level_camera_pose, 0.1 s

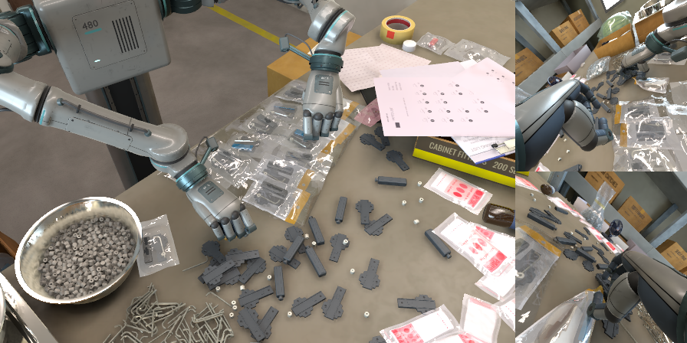R -74 753 510, 22 95 -21, 69 -31 -66, 12, tips 18 25 104, 18 68 105, 6 36 87, -9 32 78, -18 32 70. L 68 641 666, -15 98 -12, 8 13 99, 6, tips 17 -30 104, 18 -67 105, 6 -36 87, -9 -31 78, -19 -32 70. Camera 1562, -4 74 67, 100 5 0
R481688377522595479569469434012t500500500i500500500m500500500r500500500l500500500 L517660416485598488508513599006t500500500i500500500m500500500r500500500l500500500

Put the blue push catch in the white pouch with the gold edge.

R481686377523595479568469434011t500501500 Li501500500r500500499l501500500
